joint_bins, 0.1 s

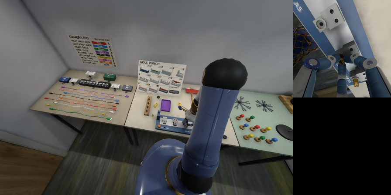R joints -5 30 -19 129 19 29 28, 381 -71 76, -8 1 -100, 53 -84 -5, 9, tips 0 -13 146, 10 6 146, -11 6 146. Torso joints 573. Base. Camera 14 164 791, 61 11 -79, 18 -98 0

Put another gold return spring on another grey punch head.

130 126 130 131 130 123 125 0 128 128 128 128 128 128 128 128 128 128 128 128 128
